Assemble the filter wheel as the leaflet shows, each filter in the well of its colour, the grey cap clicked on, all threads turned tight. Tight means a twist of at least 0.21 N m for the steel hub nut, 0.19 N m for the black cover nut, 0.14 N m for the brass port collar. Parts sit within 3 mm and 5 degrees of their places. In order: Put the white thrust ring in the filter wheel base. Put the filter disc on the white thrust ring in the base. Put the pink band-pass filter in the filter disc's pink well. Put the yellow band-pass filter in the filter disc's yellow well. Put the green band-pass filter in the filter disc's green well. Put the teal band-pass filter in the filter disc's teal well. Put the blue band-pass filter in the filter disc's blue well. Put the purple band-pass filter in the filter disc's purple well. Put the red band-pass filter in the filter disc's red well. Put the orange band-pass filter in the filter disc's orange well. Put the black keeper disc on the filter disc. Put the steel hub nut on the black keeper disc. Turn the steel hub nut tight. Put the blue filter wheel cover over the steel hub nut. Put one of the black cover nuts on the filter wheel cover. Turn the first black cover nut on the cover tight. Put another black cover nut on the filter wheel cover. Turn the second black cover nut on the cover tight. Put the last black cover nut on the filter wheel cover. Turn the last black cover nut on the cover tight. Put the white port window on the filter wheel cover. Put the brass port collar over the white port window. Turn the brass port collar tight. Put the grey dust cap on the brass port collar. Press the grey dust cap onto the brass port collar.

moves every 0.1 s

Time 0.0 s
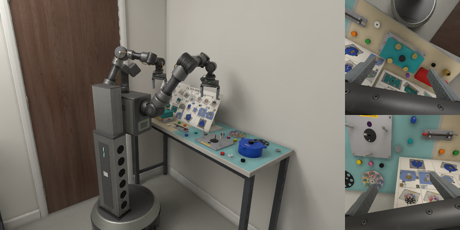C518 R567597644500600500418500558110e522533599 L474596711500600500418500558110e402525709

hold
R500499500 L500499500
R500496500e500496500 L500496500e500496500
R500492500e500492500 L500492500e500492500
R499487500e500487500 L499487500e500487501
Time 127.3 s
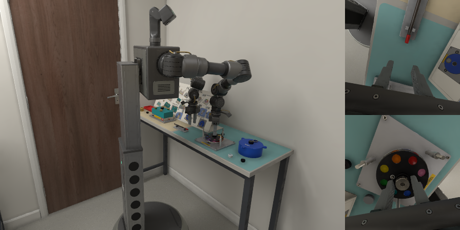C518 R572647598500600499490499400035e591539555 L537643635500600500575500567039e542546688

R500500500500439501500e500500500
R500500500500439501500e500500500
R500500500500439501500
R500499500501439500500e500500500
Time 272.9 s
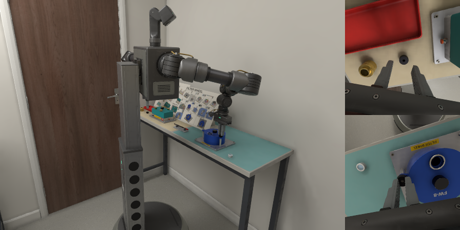C518 R578640578499600500445500584013e594551525 L444649759500600501519501402040e411536729

R501494500
hold
hold
hold
hold
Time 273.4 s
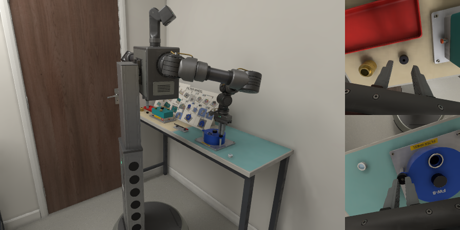C518 R578639578499600500446500584013e595549525 L444649759500600501519501402040e411536729

L500508499
L499516497500499500500e516496509
L499523497e525495513
L500525498
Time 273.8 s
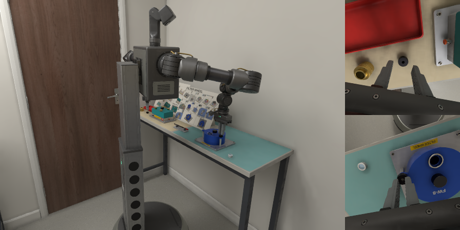C518 R578639578500600500446500584013e595548525 L444654758500600500520500402040e416535732

L501523499
L500518499
L499510499
hold
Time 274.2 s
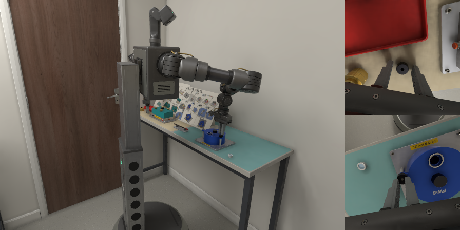C518 R578639579499600500446500584013e595548525 L444662758500600500520500402040e424536736

L500500500
L501500500499500500478
L501500500
L500500500500500500500
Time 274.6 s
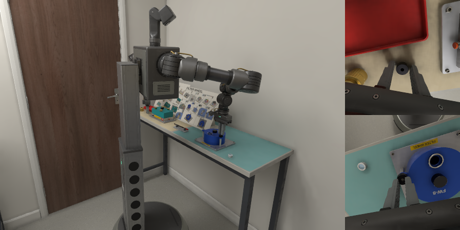C518 R578639578499600500446500584013e595548525 L444662758500600500520500402026e425536736

hold
hold
hold
R500500500499500500516
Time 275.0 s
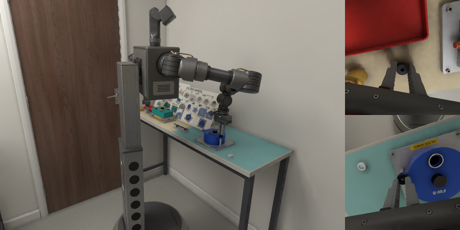C518 R578639578499600500446500584013e595548525 L444662758500600500520500402024e424536736

Re501495505 L501499499500500500490
R500495499e503486503 L501490499
R501490496e503483499 L502480497500498500500e482492494
R504491486e502487486 L506468491500493500500e477486491
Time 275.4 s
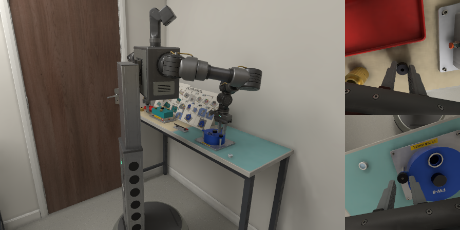C518 R578637578499600499446500584029e596545526 L444658758500600500521500402024e420535734

R507497472500501500510e500494472 L512462482500487500500e477484490
R511505458e497500458 L519461477500482500500e476489490
R514508450e494501449 L522465473500480500500
R515509449501501500500e491500446 L525471471500479500500
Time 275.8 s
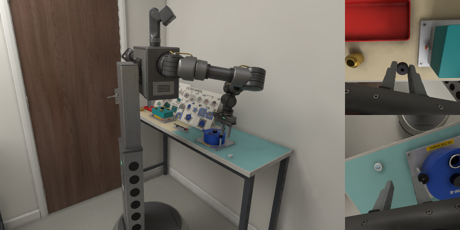C518 R582638565499600499446500584039e595543512 L450644750500600500541500409024e412530730

R513510452 L525476469499479500500
R510516462 L526480467499479500500
R507523473 L528483465499479500500
R504526485499501499500 L531487462499479500500
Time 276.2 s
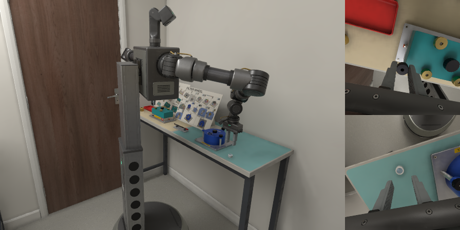C518 R587644549500600500447500585039e591546496 L460635737500600500565500424024e411530730

R502524494 L532490461499479500500
R501515499 L532493459499478501500
L532496458499479501500
L534498456500479500500
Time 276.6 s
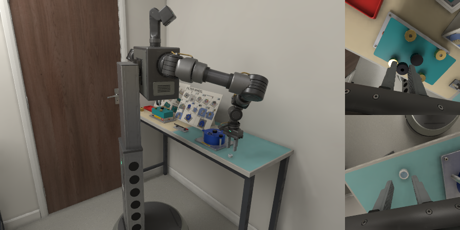C518 R587650547500600499448501585039e590550496 L473632722499600499583500445024e422532735

L536500454500478500500
L537501453499478500500e565512515
L538502453499478500500e573513511
R500501500 L538501453499479500500e578512506
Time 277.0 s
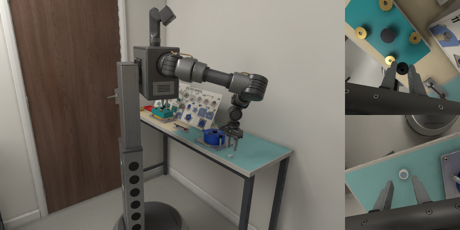C518 R587650547500600499448501585039e590550496 L487632704500600499596500471024e447537741

L537501452499479500500e583513499
L537501452499479500500e586512491
L537501451499479500500e590507482
L537500451500479500500e593501473
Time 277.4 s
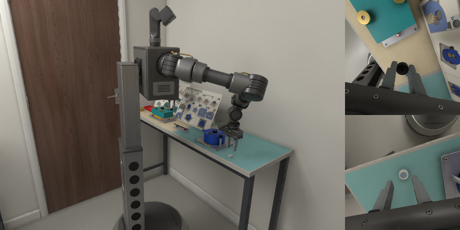C518 R587650547500600499448501585039e590550496 L502633686500600498600500498024e480541739

L536498450500479500500e590498464
L535497449500479500500e583498458
L534497448499479500500e577490451
L533497449500479500500e570489448
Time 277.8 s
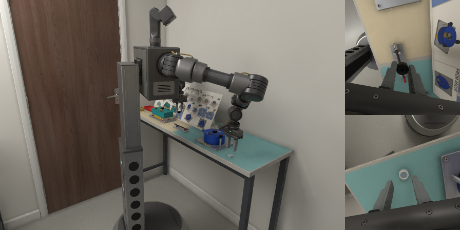C518 R587650547500600499448501585039e590550496 L516632667500600499597500525024e514540724

L532497449500479500500e561489446
L532497448500479500500e551495445
L533496449500480500500
R500500500 L534496449500480500500
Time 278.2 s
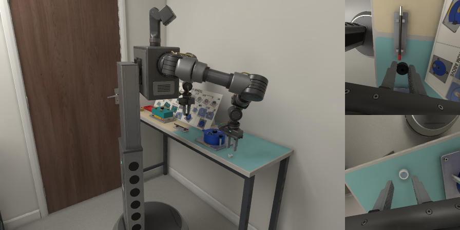C518 R587650547500600499448501585039e590550496 L529631647500600500586500551024e535537702

L533497449500480500500
L533497449500479500500
L533498449500480500500
L533499449500480500500e518501452
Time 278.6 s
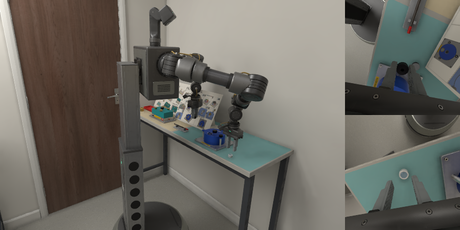C518 R587650547500600499448501585039e590550496 L542630628500600500569500572024e546537683

L532502450499481500500e515503452
L528508457500483499500e511506458
L522515466500486499500
L513518480500491500500
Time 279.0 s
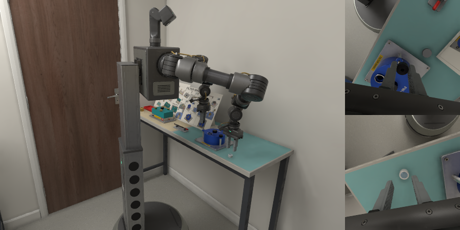C518 R587650547500600499448501585039e590550496 L554633611500600500551500586024e551539666

L505520492
L501513499
L500506501
hold
